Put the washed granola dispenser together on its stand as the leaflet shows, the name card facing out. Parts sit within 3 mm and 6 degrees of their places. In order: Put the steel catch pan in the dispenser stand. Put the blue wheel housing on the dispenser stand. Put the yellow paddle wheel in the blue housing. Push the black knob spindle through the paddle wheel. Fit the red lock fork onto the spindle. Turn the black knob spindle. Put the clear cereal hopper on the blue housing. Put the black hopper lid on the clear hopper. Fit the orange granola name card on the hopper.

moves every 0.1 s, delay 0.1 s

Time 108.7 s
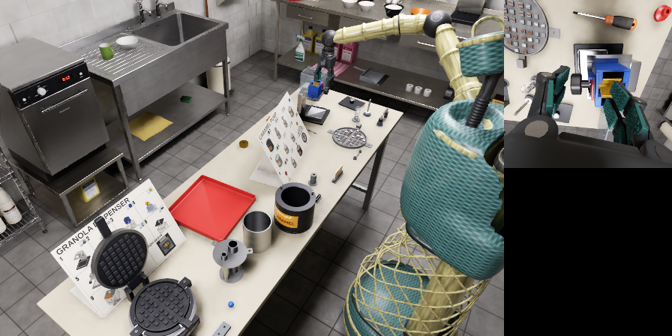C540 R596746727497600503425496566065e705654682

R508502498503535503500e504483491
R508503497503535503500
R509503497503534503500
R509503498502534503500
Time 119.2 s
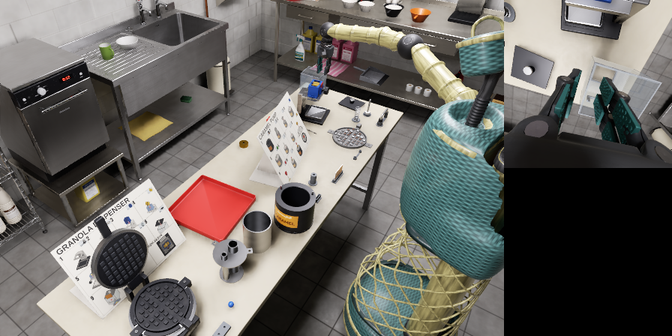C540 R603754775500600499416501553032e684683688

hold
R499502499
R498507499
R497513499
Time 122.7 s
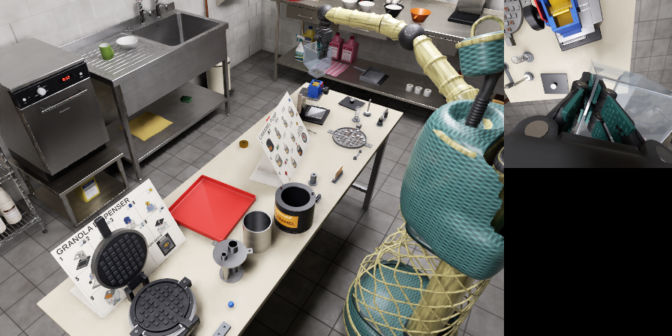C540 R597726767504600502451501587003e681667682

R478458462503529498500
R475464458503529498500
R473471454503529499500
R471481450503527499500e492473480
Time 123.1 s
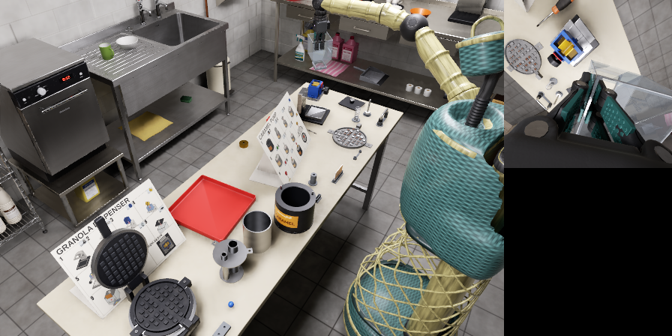C540 R588707751508600503493498600003e676653673

R471490449503525498500e490478480
R474503454503521498500
R477514460503516499500
R484520471502511500500
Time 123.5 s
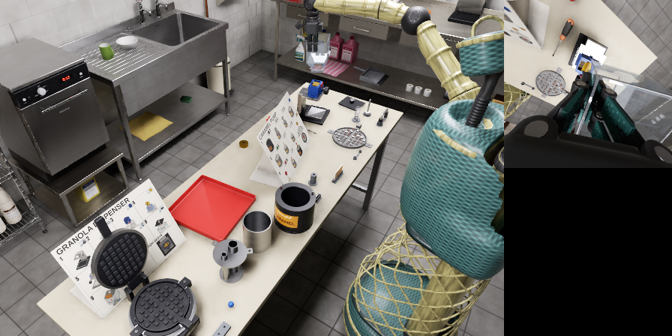C540 R578702733510599504527493596003e672643664

R489518481501507500500
R495514490500504500500
R498509496
R500503499
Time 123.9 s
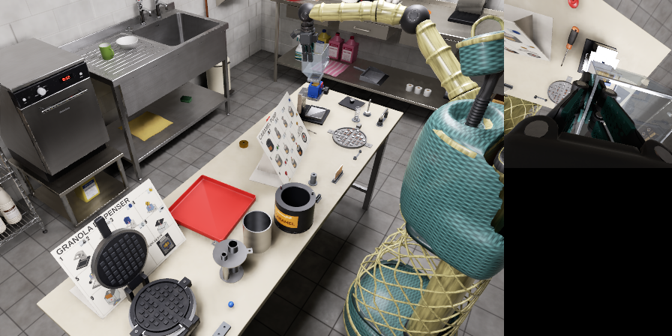C540 R572711721511599504541491591003e670641662

hold
hold
R500499500501500499500
hold
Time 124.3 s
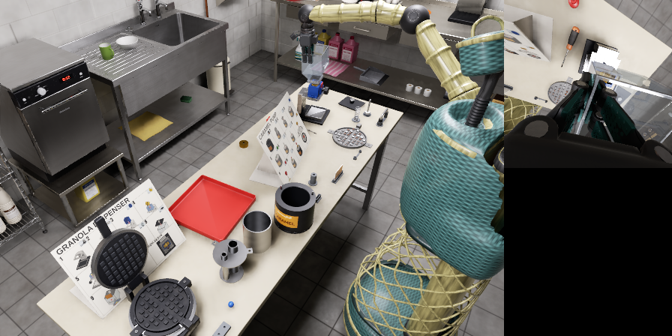C540 R572712721511599504541492591003e670642662

R500501499
R500503499
R501505499
R501505500502499499500
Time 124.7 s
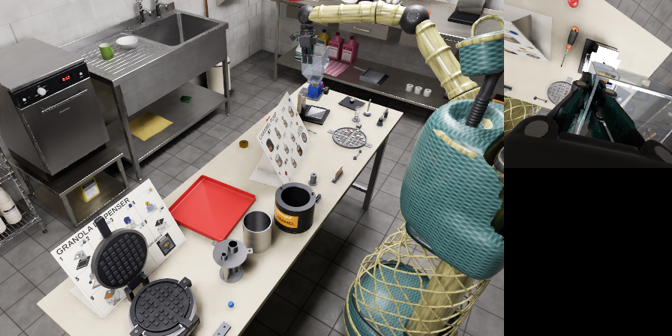C540 R571713721511599505541491591003e670642662

R501504500
R500503499501500500500
R500504499
R500505499
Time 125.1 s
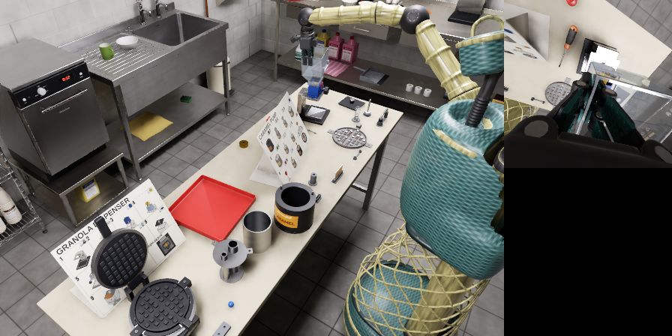C540 R572716721512599506541490591003e670642662

R501504499
R503501500
R505499501e506501504
R506498502500500501500e509500505
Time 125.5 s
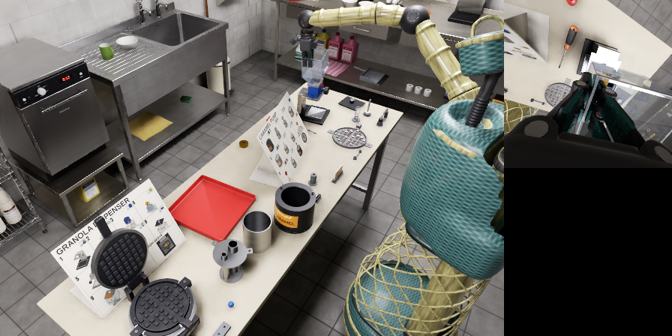C540 R572718721511599506541490591003e671642662

R506499502500500502500
R505499501500500503500
R505499500500500503500
R505499500499500503500
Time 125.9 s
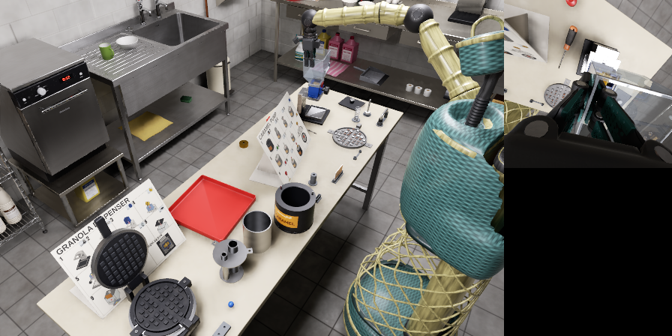C540 R575718722508600505541492591003e676641665

R505499501499500504500
R506499501499500504500
R504499500500500503500
R500499500500500501500
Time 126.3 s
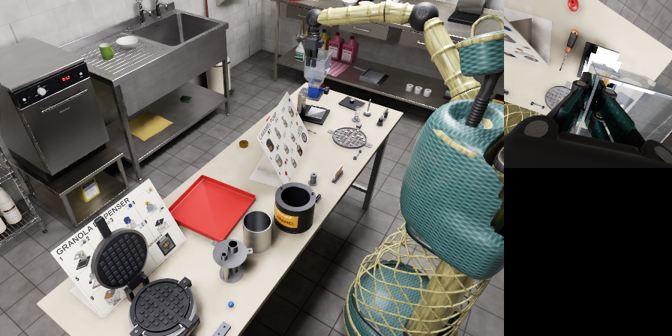C540 R577718723501600503541497591003e682641667

R498499500
R498502500
R499502500
hold
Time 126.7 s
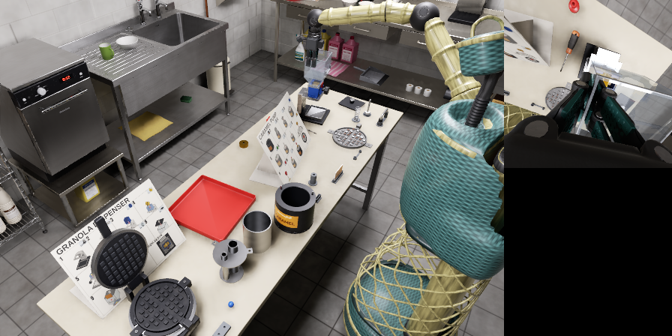C540 R577719723500600503541497591003e682641667

hold
R500500500500500500516
hold
hold
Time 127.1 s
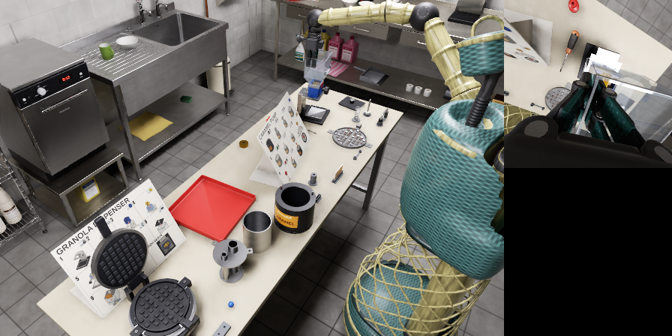C540 R577719723501600503541497591006e682641667

R500500499
hold
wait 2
R500497500
R500493500
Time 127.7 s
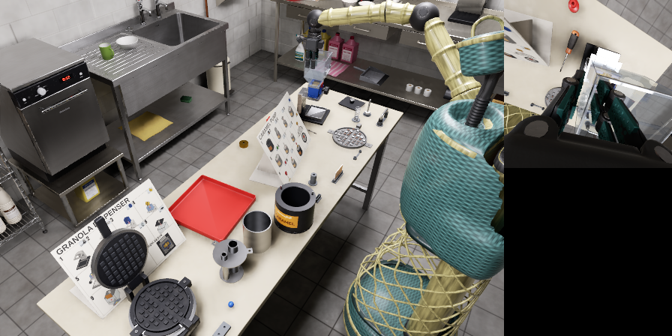C540 R577719723501600503541497591022e682641667

R500486499
R500481499
R503477498
R508474496
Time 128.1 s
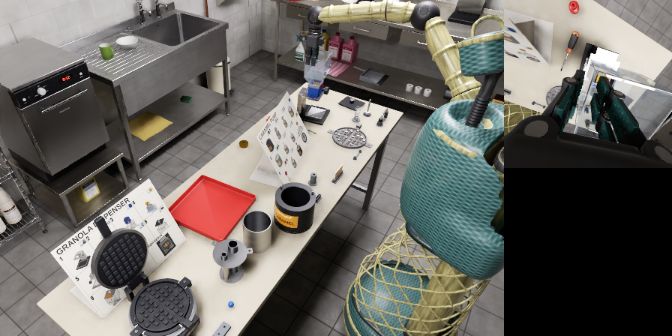C540 R577714723500600503541497591022e682639666

R519473493
R530473491e534481497
R544477490500502500500e548479498
R554483492499505500500
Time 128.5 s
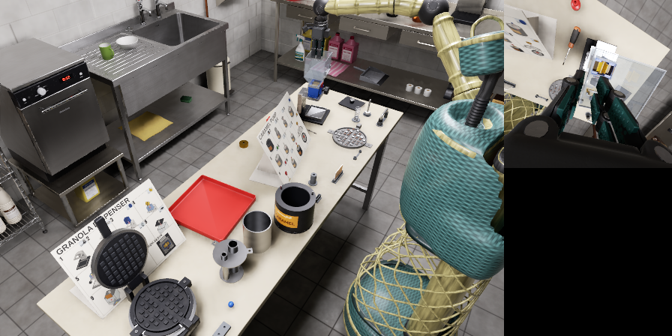C540 R585703721500600503542497591022e691632664

R559493498499510500500
R560503505499515500500
R557515514499520500500e545496501
R551525521499524500500e535502504
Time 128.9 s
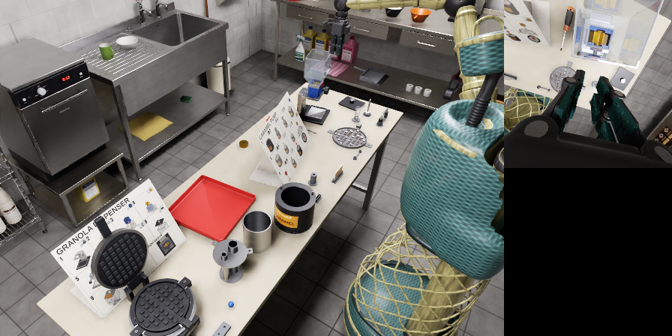C540 R609700720500600503554498584022e714624663

R544535527499528500500e523506506
R537540529499530500500e513508507
R531544531499532500500e504510509
R526545531500532500538e498512511
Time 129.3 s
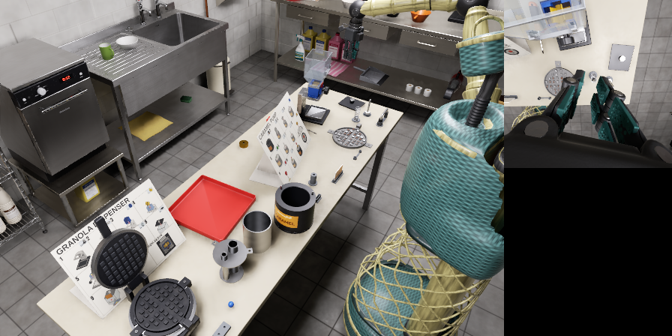C540 R629714731499600502583500556022e726627665

R522547530500532499500e493514512
R519548530500531500500
R517551530500532500500
R516552528500532500500
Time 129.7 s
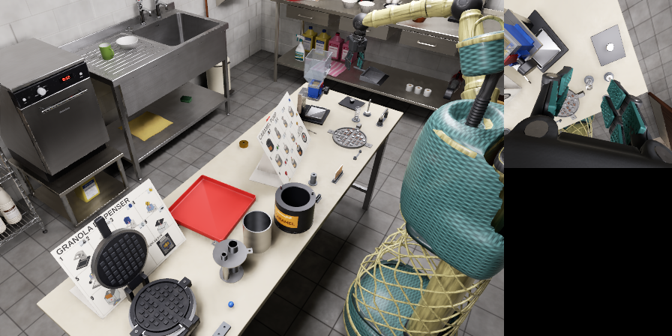C540 R639734744500600501599500511060e723633670

R515553527500531500500e484523516
R514555526500529500500e485528518
R514558525501527500500e484530518
R513558522501525500500e484531517
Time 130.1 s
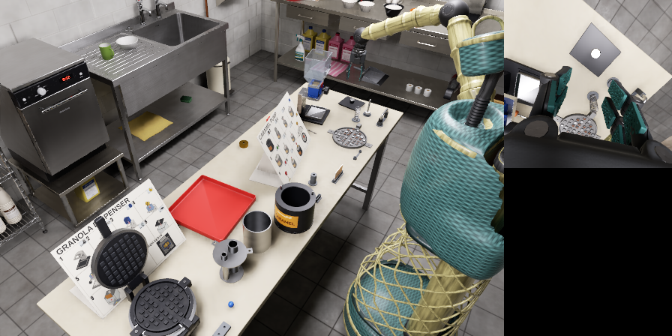C540 R646757757500600499594500465060e716643678

R510554517501520500500
R508545513501514500500
R505531508501509500500
R504521504
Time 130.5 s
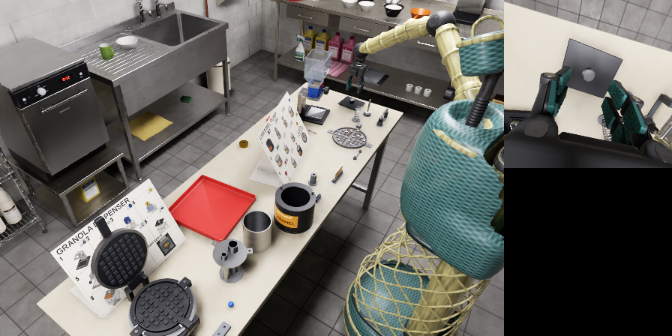C540 R650779764500600500580499440060e709656684

R502509501501501501500
hold
R499499499500500500500
hold
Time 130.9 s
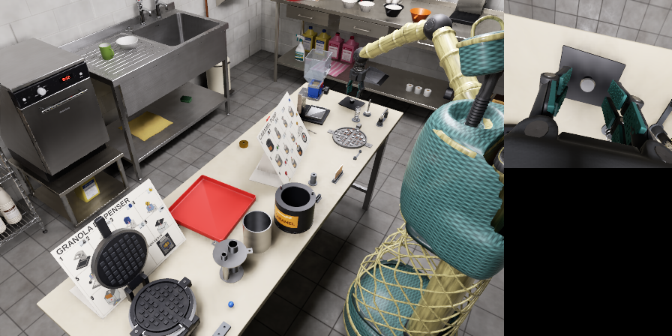C540 R652786766500600500576500435060e708659686

hold
R499502498
R499507496
R498514495
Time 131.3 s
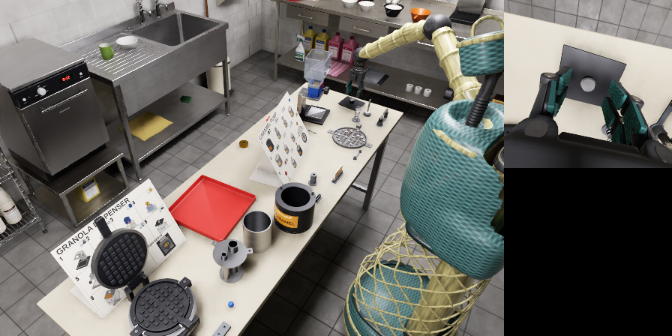C540 R652787766500600500576500435060e708660686

R497520495e498510504
R498522496
R500519499
R499513499
